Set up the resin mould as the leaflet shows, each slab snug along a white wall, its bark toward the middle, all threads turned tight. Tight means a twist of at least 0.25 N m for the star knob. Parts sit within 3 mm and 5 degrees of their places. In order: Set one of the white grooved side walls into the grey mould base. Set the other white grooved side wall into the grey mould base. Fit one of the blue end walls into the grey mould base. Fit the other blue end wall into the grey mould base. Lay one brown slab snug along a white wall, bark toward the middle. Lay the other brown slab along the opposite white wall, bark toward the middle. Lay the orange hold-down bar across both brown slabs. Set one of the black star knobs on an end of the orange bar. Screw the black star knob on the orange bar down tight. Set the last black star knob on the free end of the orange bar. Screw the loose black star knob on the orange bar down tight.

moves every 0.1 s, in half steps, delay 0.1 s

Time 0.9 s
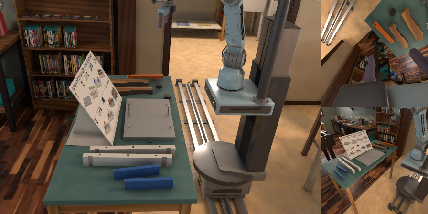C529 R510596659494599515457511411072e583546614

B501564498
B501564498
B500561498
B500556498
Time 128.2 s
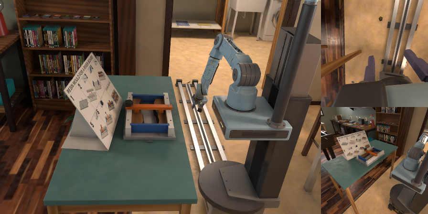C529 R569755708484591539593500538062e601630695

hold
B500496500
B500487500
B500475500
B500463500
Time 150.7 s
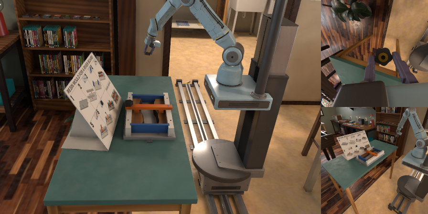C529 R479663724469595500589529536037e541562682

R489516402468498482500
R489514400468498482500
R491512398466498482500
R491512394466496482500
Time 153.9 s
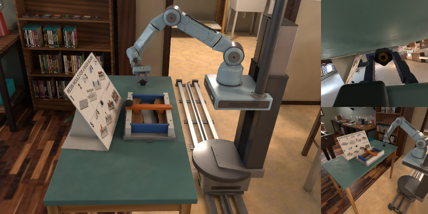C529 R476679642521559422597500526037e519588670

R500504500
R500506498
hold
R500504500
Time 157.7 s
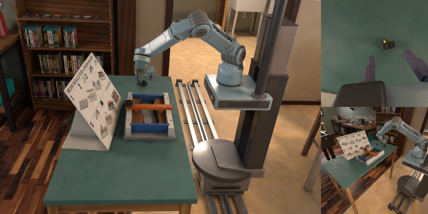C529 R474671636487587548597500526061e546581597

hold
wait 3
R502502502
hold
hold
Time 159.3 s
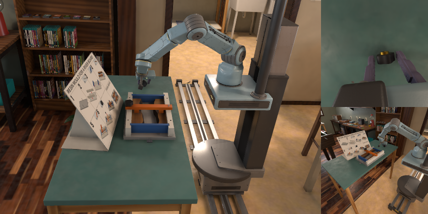C529 R475680643487586549597500525043e542584598

R506500502
R504500502
hold
hold
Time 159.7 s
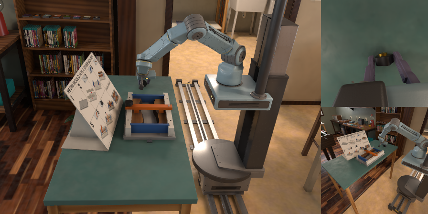C529 R476681643487586549597500525039e542584598

hold
R500480500
R500460498498500500500
R502456498494500498500
R500464500488500496500
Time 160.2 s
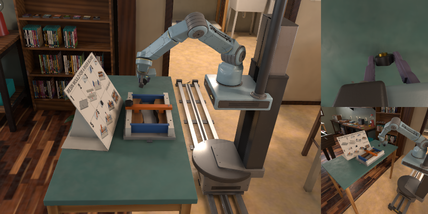C529 R476676643487587548597500525039e544581599

R498484500476500494500
R498502498464500490500
R498512498454500488500e465464600
R500514496444500486500e463476604
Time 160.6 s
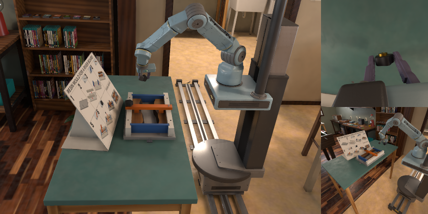C529 R476673643492594533597500525039e542573610

R498516496440500484500e459486612
R496514494438500484500e457496622
R498512496438500486500e457508624
R498512496436500486500
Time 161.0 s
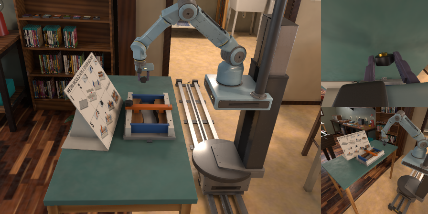C529 R476676642503600492597499525039e533570634

R498512496434500484500
R496510498434500484500
R498508498440500486500
R498506500446500486500
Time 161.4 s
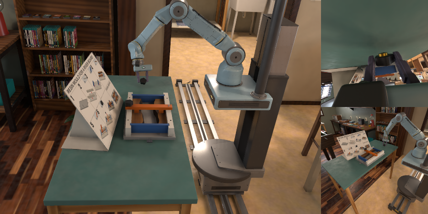C529 R476678642514584448597500526039e524577659

R498504500456500490500
R498502502470500492500
R500502500484500496500
hold
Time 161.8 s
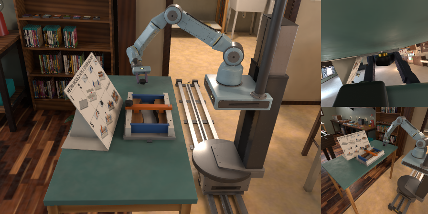C529 R475679642520562425597500526039e519587673

hold
hold
R500502500
R500504500
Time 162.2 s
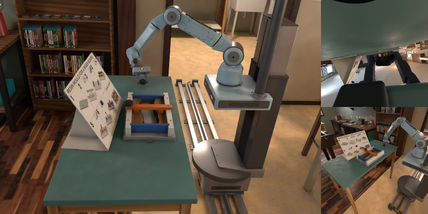C529 R475680642520561423597500526039e519588674

R500506500
R500508500
R500508500
R500506500
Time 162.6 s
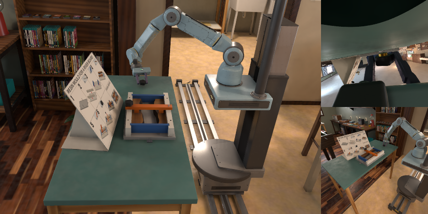C529 R475681642520561423597500526039e519589674

R500504500
R500504500
R500504500
R500504500
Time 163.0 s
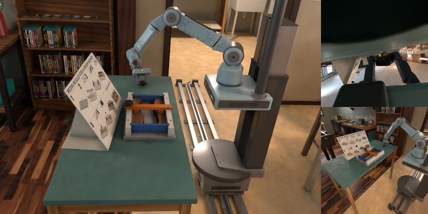C529 R475682642521561423597500526039e518590674

R500504500
R500504500
R500504500
R500506500
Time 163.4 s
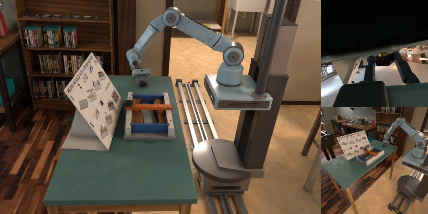C529 R475683641520561423597500526039e518591674

hold
R500500500
hold
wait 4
R500500500500500500513
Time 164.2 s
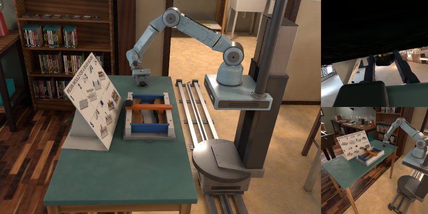C529 R475683641520561423597500526039e518591674

hold
hold
hold
hold
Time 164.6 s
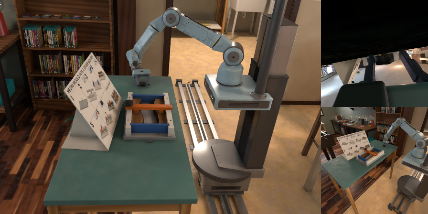C529 R475683641520561423597500526052e518591674

R494492510
R486482520500500500506
R486476526502498500500
R490478524506494502500
R498482512512488504500
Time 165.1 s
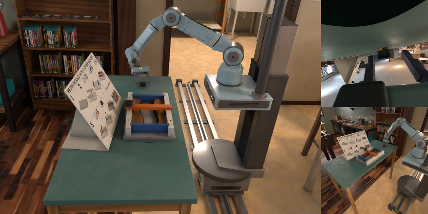C529 R473681644521561423597500526056e518590676

R504488498518480506500
R508490488526470510500
R510488484534462516500
R512490482536458520500
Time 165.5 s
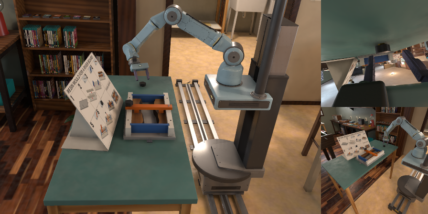C529 R474677646528572436592500540058e520586670

R512492482536458522500
R510496484534458526500
R508498484532458528503
R506502484528458530500
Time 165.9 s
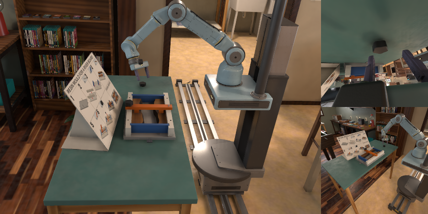C529 R476675642530588463577500564058e524577656

R506502482526458532500
R506502482522460532500
R504504484518466530500
R502504488514474524500
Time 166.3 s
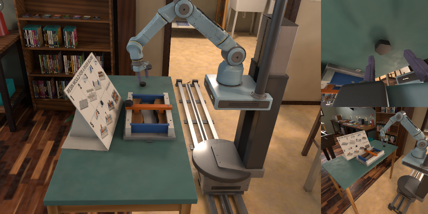C529 R477675638513599492550500587061e530570644

R500500492508482516500
R500500496504490508500
R500500498
hold
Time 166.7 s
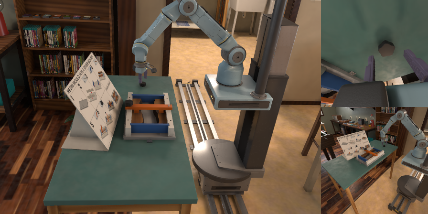C529 R477676636501600500536500593061e534567640

hold
hold
R498516506500502500495
R494530510500500502490
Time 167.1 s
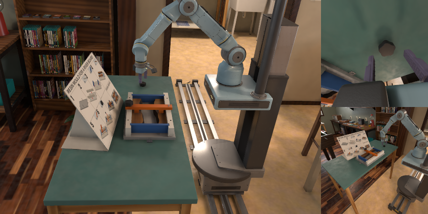C529 R477676636500600500536500593061e534567640

R496536510
R500532506500500500491
R502520504
R502508504500500500481
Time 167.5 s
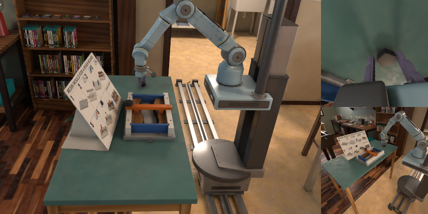C529 R477683638500600500536500593043e531570640

R502500506
hold
hold
R502498500
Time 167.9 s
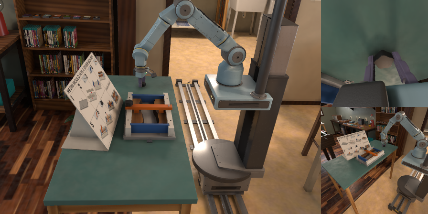C529 R477683639500600500536500593037e530571641

hold
R500500500
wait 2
R500482500
R502460498
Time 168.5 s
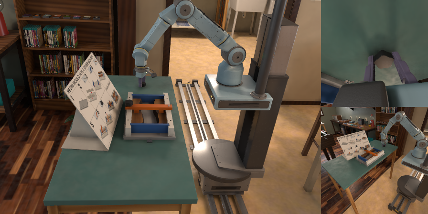C529 R477683639500600500536500593037e530571641

R506442490500496500500
R510438478500490500500
R518446460500482500500
R528460442500474500500
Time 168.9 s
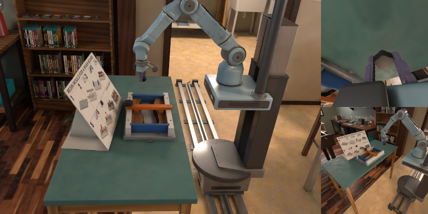C529 R478672637500600500533500594037e536564641

R538474422500466500500
R545482410500462500500
R549488402500458498500
R547488402500456498500
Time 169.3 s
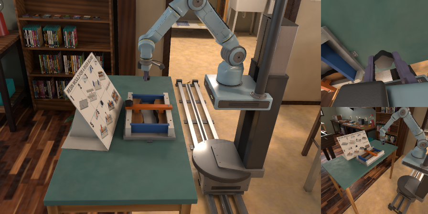C529 R485666624499600500514500599037e544559635

R549488400500456500500
R549488400500456500500
R549488400500456500500
R547488400498458500500
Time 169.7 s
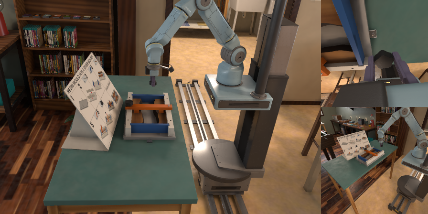C529 R497663599500600500477500597037e549557627

R549486398498456500500
R549488400500456500500
R549488402500458500500
R549488402500458500500
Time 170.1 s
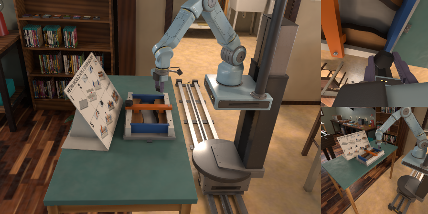C529 R507661577500600500446500584037e554557619

R543490412500462500500
R536492422498466500500
R528492442498474500500
R518494462500482500500
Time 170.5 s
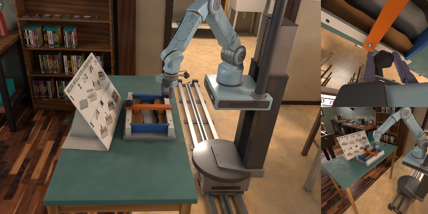C529 R516659560500600500426500568037e557560611

R508498482
R504500494
hold
hold
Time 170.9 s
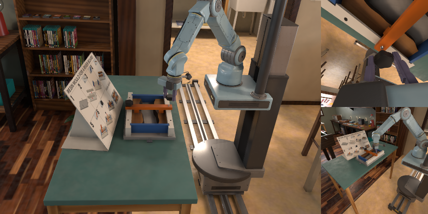C529 R519658553500600500419500559037e557561608

hold
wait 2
R496514500
R496526498
R496528498
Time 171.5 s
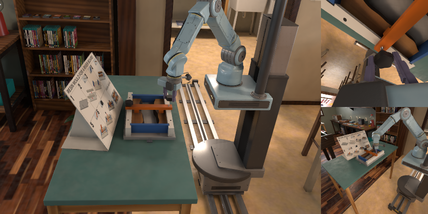C529 R519660553500600500419500559037e557561608

R498522500
R498518502
R498516500500502500500
R500508498500512500500
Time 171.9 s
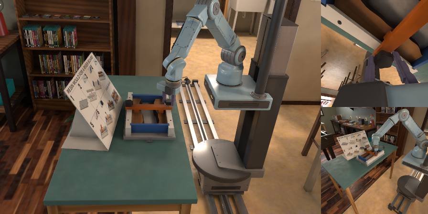C529 R518664553500600500419500559037e555564606

R496504496500528498500
R494504494500552500500
R490504492500572500500
R488504492500586498500
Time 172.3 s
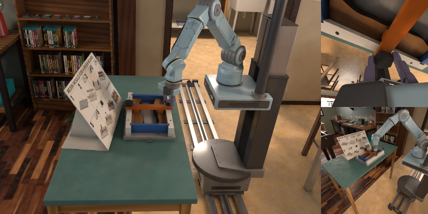C529 R517664552500600500439500579037e556564604

R488504494500594500500
R486504494500598500500
R486504496500598500500
R488504498500592500500
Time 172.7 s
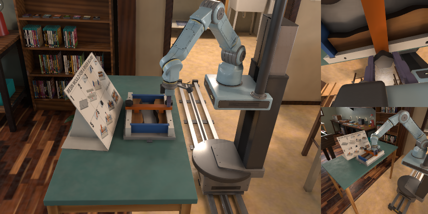C529 R515664551500600500495500600037e560566599

R490504498500582500500
R494502496500560500500
R496500494500540500500
R498496492500522500500
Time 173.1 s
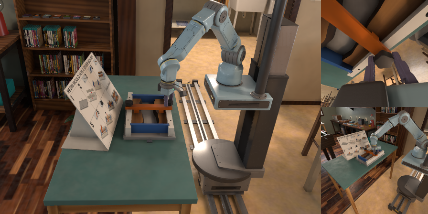C529 R512664552500600500554500584037e563567596

R500492492
hold
hold
R500500500500500500500
hold
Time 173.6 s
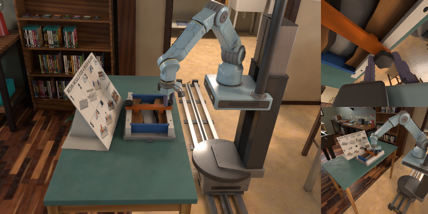C529 R512664552500600500558500581037e563567595

hold
hold
R500500498500500500513
hold
hold
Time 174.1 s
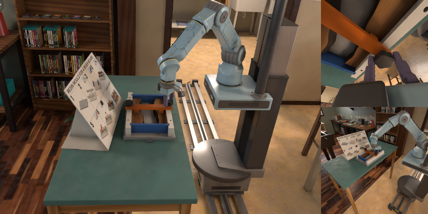C529 R512664552500600500558500581043e563567595

hold
R500492498
R498476492
R498466490500498500500
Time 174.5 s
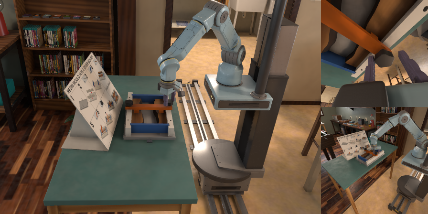C529 R512664552500600500559500581050e563567595

R500474494502492502500
R502488500504482506500
R502496504506470510500
R504496506506458514500
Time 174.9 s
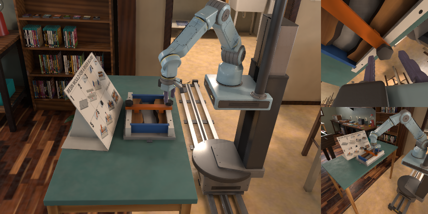C529 R512659551497600502550500586050e565565596

R506496506506450518500
R506496504506446520500
R506496504504444520500
R504494504502448520500
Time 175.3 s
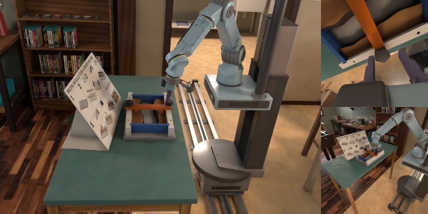C529 R513658552482598502515500599050e569562597

R504494504500456518500
R504498500500466514500
R502504500500476508500
R502510500500486504500
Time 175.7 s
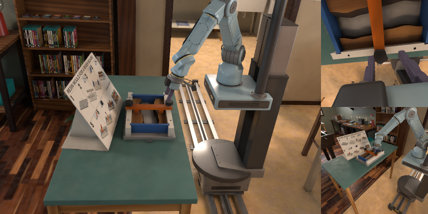C529 R514657553471596495484500599050e573557600

R500520500
R496522502
R484514506
R478510514500500500500
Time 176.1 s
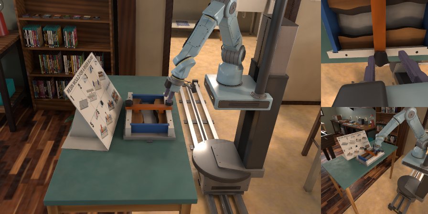C529 R514660552470595494480500598050e572558600

R478510524
R488510532
R502510532
R512510528
